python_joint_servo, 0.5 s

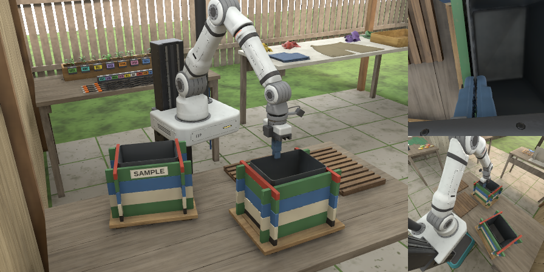R joints -2 32 104 -1 42 -77, 596 14 245, 4 -1 -100, 98 -19 4, 3. Torso joints 597. Base. Camera 1488 -856 880, -77 49 -41, 55 83 -3
arm.servo_j([-0.031, 0.551, 1.822, -0.019, 0.728, -1.337])
arm.gripper.move(0.003)
torso.move(0.597)
base.move(0.000, 0.000, 0.000)

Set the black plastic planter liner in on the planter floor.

arm.servo_j([-0.029, 0.559, 1.822, -0.013, 0.718, -1.343])
arm.gripper.move(0.024)
